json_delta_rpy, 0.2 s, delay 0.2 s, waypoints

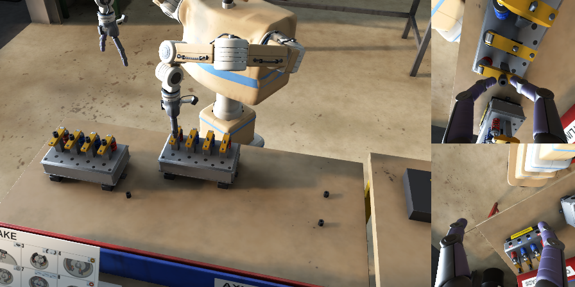R 324 -307 298, 0 0 -100, 0 100 0, 126, tips 0 -74 146, 0 74 147. L 367 80 181, 0 0 -100, 57 82 0, 24, tips 0 21 146, 0 -20 146. Base. Camera 1050 946 1142, -52 -51 -68, -70 71 1

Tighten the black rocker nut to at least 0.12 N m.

{"right": {"position": {"x": 0.1, "y": 0.2, "z": 0.1}, "rotation": {"roll": -0.1, "pitch": 0.0, "yaw": 0.0}, "thumb": {"thumb_x": 0.0, "thumb_y": 0.1, "thumb_z": 0.0}, "index": {"index_x": 0.0, "index_y": -0.1, "index_z": 0.0}}, "left": {"position": {"x": -0.3, "y": -0.2, "z": 1.0}, "rotation": {"roll": 0.1, "pitch": -0.1, "yaw": 50.2}, "thumb": {"thumb_x": 0.0, "thumb_y": -0.2, "thumb_z": 0.1}, "index": {"index_x": 0.0, "index_y": 0.0, "index_z": -0.1}}}
